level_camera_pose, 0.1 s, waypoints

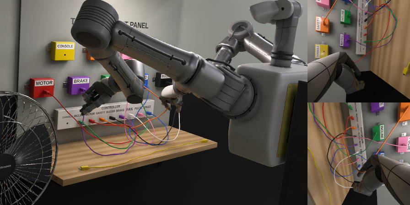R 127 411 1833, 35 72 60, -86 -1 51, 12, tips 16 32 135, 16 74 136, 7 48 81, -11 44 71. L -206 371 1498, -67 71 -21, 30 1 -95, 9, tips 16 -32 134, 16 -68 135, 7 -47 80, -11 -43 71. Base. Camera 588, 2 21 98, 100 -10 0
R532603708535572560414499551012t500500500i500500500m500500500r500500500 L448593625433571479530501405009t500500500i500500500m500500500r500500500 B500500500

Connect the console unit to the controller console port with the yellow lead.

R542605717549571551428499569000t500499500i501493499m499499499r500500499 L452599624436571469544501410008i501500500
